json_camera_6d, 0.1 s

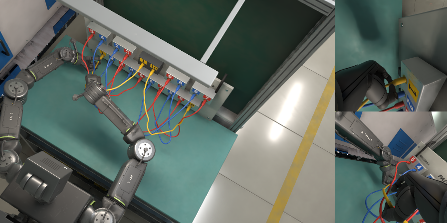R -344 -111 1580, -18 28 94, -16 -95 26, 14, tips 14 21 91, 15 58 91, 5 37 62, -8 33 55, -18 33 50. L -327 -249 1765, 98 -4 19, 16 -35 -92, 0, tips 15 -31 89, 16 -44 90, 5 -38 53, -8 -36 47, -18 -35 43. Base. Camera 1710, 13 -37 -92
{"right": {"position": [-0.344, -0.111, 1.580], "rotation": [-0.971, 0.101, -0.215, -0.156, -0.953, 0.259], "gripper": 0.014, "thumb": [0.014, 0.021, 0.091], "index": [0.015, 0.058, 0.091], "middle": [0.005, 0.037, 0.062], "ring": [-0.008, 0.033, 0.055], "little": [-0.018, 0.033, 0.050]}, "left": {"position": [-0.327, -0.249, 1.765], "rotation": [-0.108, -0.936, 0.335, 0.164, -0.349, -0.923], "gripper": 0.000, "thumb": [0.015, -0.031, 0.089], "index": [0.016, -0.044, 0.090], "middle": [0.005, -0.038, 0.053], "ring": [-0.008, -0.036, 0.047], "little": [-0.018, -0.035, 0.043]}, "base": [0.000, 0.000, 0.000]}

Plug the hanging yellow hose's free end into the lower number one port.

{"right": {"position": [-0.344, -0.112, 1.581], "rotation": [-0.971, 0.101, -0.215, -0.156, -0.953, 0.259], "gripper": 0.013, "thumb": [0.014, 0.020, 0.091], "index": [0.015, 0.058, 0.091], "middle": [0.005, 0.037, 0.061], "ring": [-0.009, 0.033, 0.055], "little": [-0.017, 0.033, 0.050]}, "left": {"position": [-0.329, -0.249, 1.765], "rotation": [-0.103, -0.936, 0.336, 0.165, -0.349, -0.923], "gripper": 0.000, "thumb": [0.018, -0.052, 0.076], "index": [0.021, -0.024, 0.075], "middle": [0.005, -0.037, 0.053], "ring": [-0.008, -0.036, 0.047], "little": [-0.018, -0.035, 0.043]}, "base": [0.000, 0.000, 0.000]}
